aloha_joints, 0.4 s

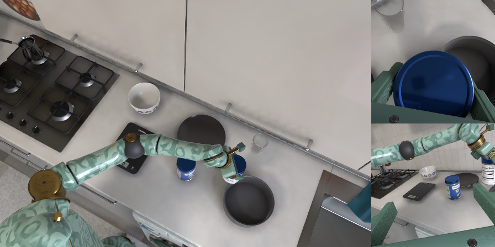R joints 26 33 5 128 -99 88 -56, 389 -145 313, 18 98 -11, 98 -18 1, 110. L joints 88 20 -71 56 -145 82 5, 726 179 190, 55 -5 -83, -10 -100 0, 84. Torso joints 369. Camera 380 -177 1411, 15 43 -89, 96 -30 2
[1.538, 0.351, -1.244, 0.971, -2.524, 1.436, 0.095, 0.77, 0.446, 0.571, 0.094, 2.242, -1.732, 1.534, -0.979, 1.00, 0.369]

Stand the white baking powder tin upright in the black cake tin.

[1.575, 0.094, -1.241, 0.692, -2.468, 1.357, -0.013, 0.68, 0.445, 0.571, 0.095, 2.244, -1.732, 1.534, -0.978, 1.00, 0.369]
